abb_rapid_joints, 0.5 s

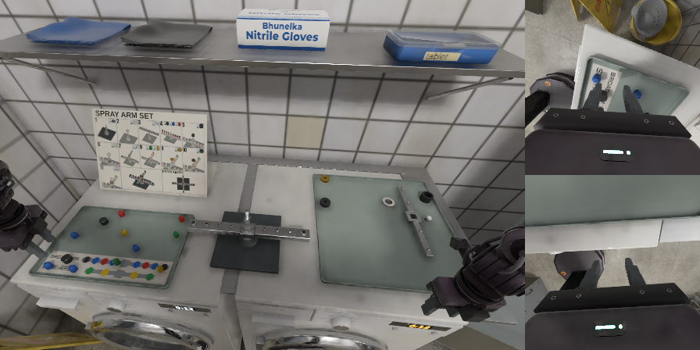R joints 103 80 -125 115 -69 -7 -60, 369 -370 79, 0 0 -100, 4 -100 0, 46. L joints 87 67 -120 44 -65 22 -3, 426 669 60, 0 0 -100, 97 25 0, 39. Torso joints 812. Base. Camera 143 15 678, 72 8 -69, 11 -99 0
T_ROB_R: MoveAbsJ [103.2,80.5,-125.0,114.7,-68.5,-7.1,-60.4], vmax, fine, tool0;
T_ROB_R: g_MoveTo 45.6;
T_ROB_L: MoveAbsJ [87.3,67.2,-120.5,43.6,-64.6,22.4,-3.4], vmax, fine, tool0;
T_ROB_L: g_MoveTo 39.0;
Set_torso [811.9];
Set_base [0.0,0.0,0.0];

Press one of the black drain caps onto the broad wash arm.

T_ROB_R: MoveAbsJ [103.4,80.8,-124.9,115.2,-68.7,-7.3,-60.2], vmax, fine, tool0;
T_ROB_L: MoveAbsJ [87.3,67.6,-120.5,43.9,-64.5,22.3,-3.5], vmax, fine, tool0;
Set_base [24.4,8.4,-10.1];
